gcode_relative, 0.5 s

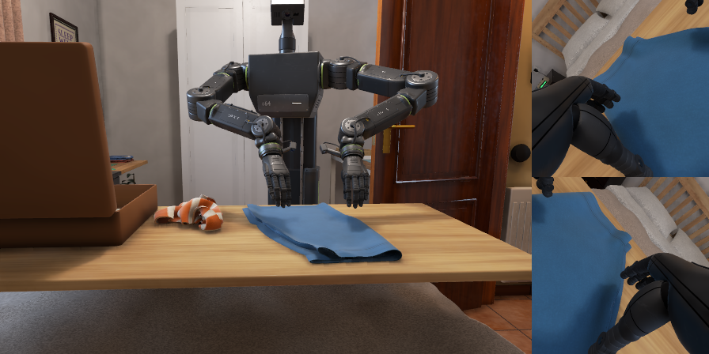R 560 96 885, 0 1 -100, 86 50 1, 81, tips 13 -10 103, 18 89 104, 3 90 105, -11 90 102, -23 88 86. L 497 268 880, 2 0 -100, -98 -18 -2, 81, tips 13 10 103, 18 -89 104, 3 -89 106, -11 -90 102, -23 -88 86. Base. Camera 1473 305 1090, -95 -26 -15, -26 96 0

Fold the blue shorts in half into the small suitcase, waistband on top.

T1 G91 G1 X0.8 Y1.7 Z-33.7 A0.1 B-0.2 C-0.6 S80.6
T2 G91 G1 X0.1 Y0.4 Z-31.6 A-0.1 B0.3 C0.7 S80.1
